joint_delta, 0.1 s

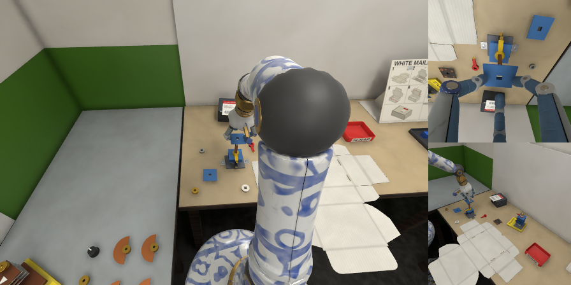R joints -5 12 -19 112 10 40 -73, 515 -90 162, 29 -3 -96, 57 81 15, 41, tips 0 -32 147, 25 19 147, -19 11 144. Torso joints 486. Base. Head -15 47. Camera 17 131 690, 66 -17 -73, -26 -97 0

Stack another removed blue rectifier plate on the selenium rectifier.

R503504504509507484487485t500507498i494491497m501500500
